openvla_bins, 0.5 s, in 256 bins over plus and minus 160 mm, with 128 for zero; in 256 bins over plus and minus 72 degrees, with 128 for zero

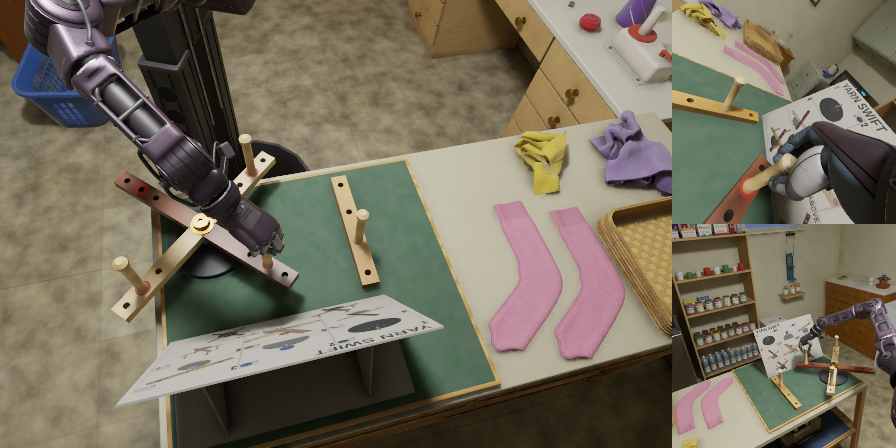R -124 33 748, -3 51 86, 91 37 -19, 13, tips 12 26 105, 20 52 106, 5 52 106, -8 35 47, -18 35 43. Base. Camera 1678, 4 -51 -86

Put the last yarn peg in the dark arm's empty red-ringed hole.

129 118 113 128 130 130 117 129 119 128 128 137 128 128 137 128 128 127 131 128 127 132 128 128 128
